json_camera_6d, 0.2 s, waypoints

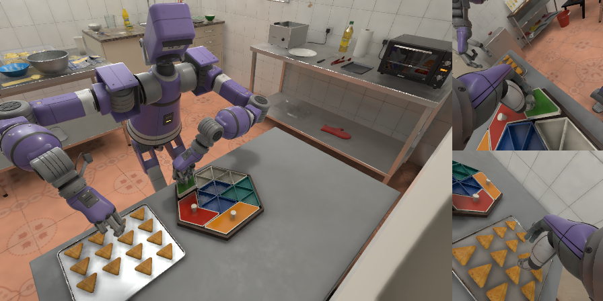R -329 213 682, -1 79 62, 87 31 -38, 49, tips 15 15 124, 24 80 125, 7 79 125, -10 40 66. L -154 103 907, -2 78 62, 88 -28 38, 11, tips 15 -32 125, 24 -59 126, 7 -59 125, -10 -44 55. Base. Camera 1602, 2 -79 -62
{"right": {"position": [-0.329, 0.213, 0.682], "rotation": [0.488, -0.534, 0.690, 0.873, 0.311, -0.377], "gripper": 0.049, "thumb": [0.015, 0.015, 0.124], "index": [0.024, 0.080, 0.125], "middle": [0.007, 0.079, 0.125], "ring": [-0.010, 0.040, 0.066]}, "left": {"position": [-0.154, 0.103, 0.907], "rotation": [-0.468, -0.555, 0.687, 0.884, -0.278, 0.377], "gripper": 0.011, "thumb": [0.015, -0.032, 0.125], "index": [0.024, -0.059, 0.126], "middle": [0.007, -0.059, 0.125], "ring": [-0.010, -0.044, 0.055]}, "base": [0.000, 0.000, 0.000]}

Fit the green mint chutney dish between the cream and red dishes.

{"right": {"position": [-0.330, 0.213, 0.682], "rotation": [0.487, -0.533, 0.692, 0.873, 0.311, -0.375], "gripper": 0.050, "thumb": [0.015, 0.015, 0.124], "index": [0.024, 0.080, 0.125], "middle": [0.007, 0.079, 0.125], "ring": [-0.010, 0.040, 0.066]}, "left": {"position": [-0.153, 0.105, 0.910], "rotation": [-0.474, -0.566, 0.674, 0.880, -0.270, 0.392], "gripper": 0.000, "thumb": [0.017, -0.044, 0.121], "index": [0.022, -0.050, 0.123], "middle": [0.006, -0.054, 0.123], "ring": [-0.010, -0.044, 0.055]}, "base": [0.000, 0.000, 0.000]}
